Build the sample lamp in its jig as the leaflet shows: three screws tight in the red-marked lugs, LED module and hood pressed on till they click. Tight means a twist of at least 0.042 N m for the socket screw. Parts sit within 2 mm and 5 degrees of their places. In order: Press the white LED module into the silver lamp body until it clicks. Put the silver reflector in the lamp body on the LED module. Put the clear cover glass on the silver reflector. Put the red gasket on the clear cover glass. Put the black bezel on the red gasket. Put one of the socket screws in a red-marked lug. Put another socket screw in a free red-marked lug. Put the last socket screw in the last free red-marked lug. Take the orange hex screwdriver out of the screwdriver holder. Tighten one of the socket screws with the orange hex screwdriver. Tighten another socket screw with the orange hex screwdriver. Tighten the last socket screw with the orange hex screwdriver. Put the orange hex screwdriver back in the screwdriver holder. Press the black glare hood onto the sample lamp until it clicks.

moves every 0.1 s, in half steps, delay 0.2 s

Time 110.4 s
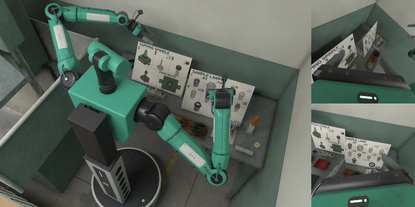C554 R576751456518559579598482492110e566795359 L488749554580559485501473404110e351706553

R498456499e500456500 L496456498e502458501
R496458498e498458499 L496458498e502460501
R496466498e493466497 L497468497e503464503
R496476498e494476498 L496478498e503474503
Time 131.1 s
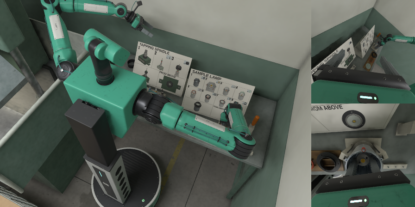C554 R605844454503600507596499472037e585745371 L488736554580559485501473404110e352691554

R497506497
R497498497499500502514
R497498497499500502506
hold
R496496498
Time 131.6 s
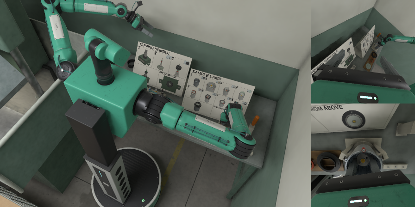C554 R605845454502600507596500472042e585745371 L488736554580559485501473404110e352691554

hold
hold
R498496499
R498492499496500500500
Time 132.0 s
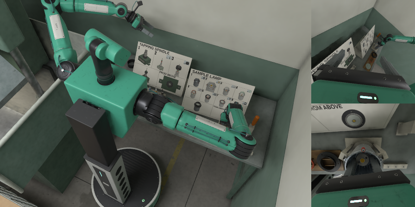C554 R605844454502600507596500472043e585744371 L488736554580559485501473404110e351691554

R498486499493500501500
R498484499491500501500
R498486499491500501500
R498490499
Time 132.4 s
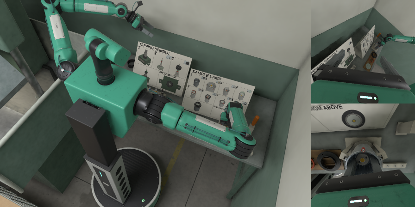C554 R605843454501600504596500472043e585745371 L489736554580559485501473404110e351691554

hold
hold
R496498498500500500478
hold
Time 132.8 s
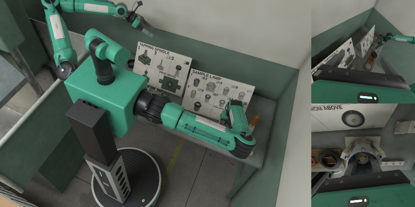C554 R606841454500600500596500472043e585746372 L489736554580559485501473404110e351691554

hold
hold
hold
hold
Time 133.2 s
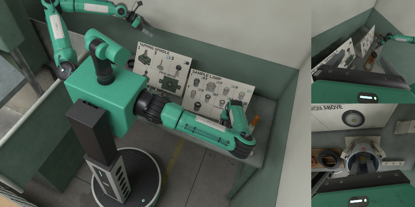C554 R605842454500600500596500472021e585746372 L489736554580559485501473404110e351691554

R498500499
R498502499
R496502498
R496502498
R498502499
R498506499
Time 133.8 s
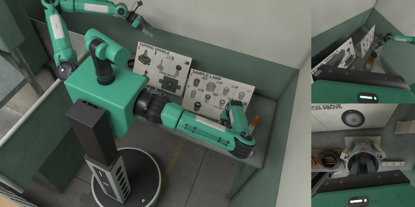C554 R605842454500600500596500472021e585747372 L489736554580559485501473404110e351691554

R498508499
R498510499
R498512499
R498514499
R496516498
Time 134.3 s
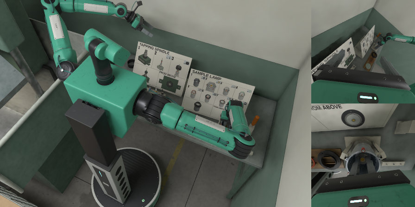C554 R605842454500600500596500472021e585747372 L488736554580559485501473404110e352691554

R496518498
R496520498
R500500500
R498500499
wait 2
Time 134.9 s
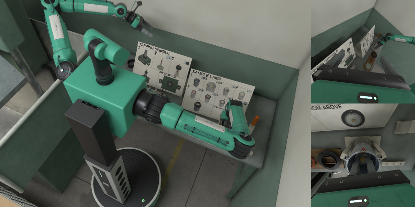C554 R605842454500600500596500472021e585747373 L488736554580559485501473404110e352691554

hold
hold
hold
R496498498
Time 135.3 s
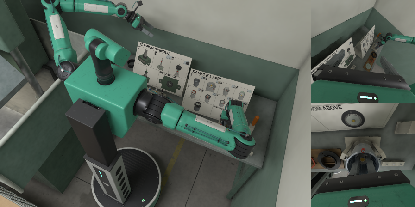C554 R606842454500600500596500472021e585747372 L488736554580559485501473404110e352691554

R496496498500500500505
R494496498
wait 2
R496498498
R496500498
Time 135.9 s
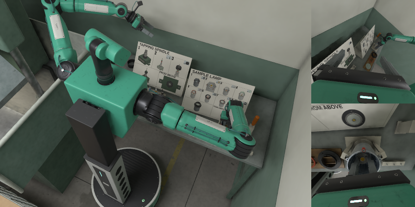C554 R605842454500600500596500472026e585746372 L489736554580559485501473404110e351691554

R498502499
R498502499
R498504499
R498506499
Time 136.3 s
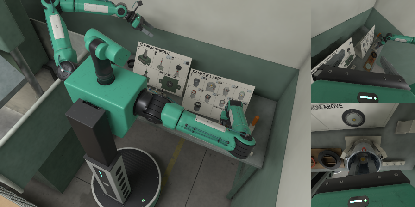C554 R605842454500600500596500472026e585747372 L488736554580559485501473404110e351691554

R498498499
hold
hold
hold
hold
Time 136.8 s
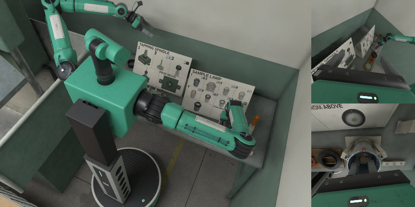C554 R605842454500600500596500472026e585747372 L489736554580559485501473404110e352691554

hold
R498500499
R498502499
hold
R497502497
hold
R498502495
hold
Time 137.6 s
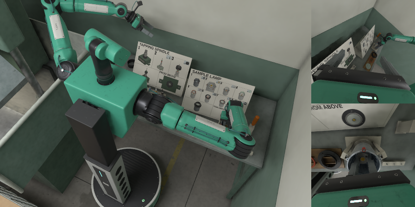C554 R605842454500600500596500472026e585747372 L488736554580559485501473404110e352691554

R499502493
hold
R499502493
hold
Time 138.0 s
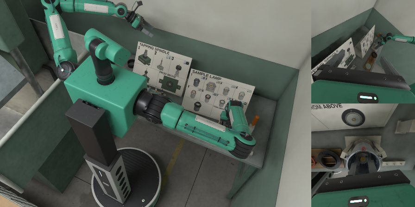C554 R605842453500600500596500472026e585746372 L488736554580559485501473404110e351691554

hold
hold
hold
R498500499
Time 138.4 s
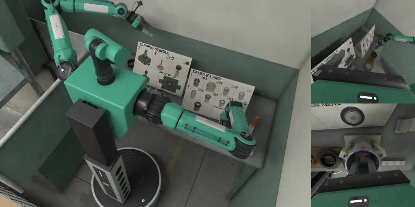C554 R605843453500600500596500472026e585746372 L489736554580559485501473404110e352691554

R498502499
R496504498
R498506499
R498508499
R498498499
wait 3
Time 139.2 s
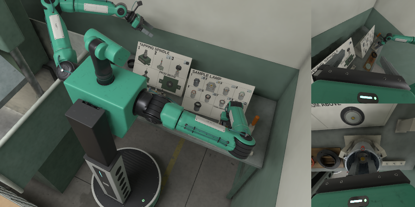C554 R605843453500600500596500472026e585746372 L488736554580559485501473404110e352691554

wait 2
R496502498
R496506498
R496508498
R498512499
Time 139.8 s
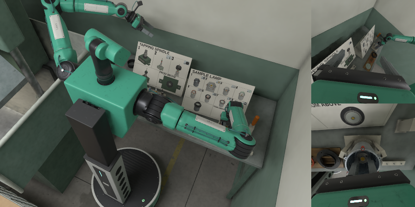C554 R605843453500600500596500472025e585746372 L488736554580559485501473404110e352691554

R498514499
R496516498
hold
hold
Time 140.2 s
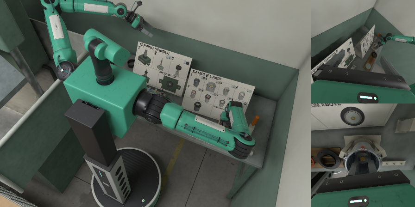C554 R605843453500600500596500472025e585746372 L488736554580559485501473404110e352691554

hold
R498506499
R498498499498500499518
R498496499
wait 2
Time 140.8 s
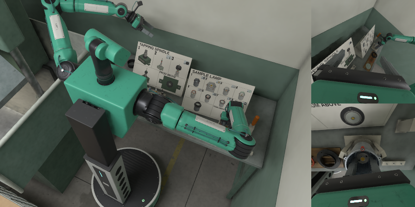C554 R605843453500600500596500473043e585746372 L489736554579559485501473404110e352691554

hold
hold
hold
R498504499
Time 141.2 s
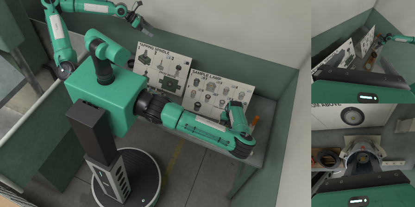C554 R605843453500600500596500473043e585746372 L488736554580559485501473404110e351691554

R498510499
R496508498
hold
hold
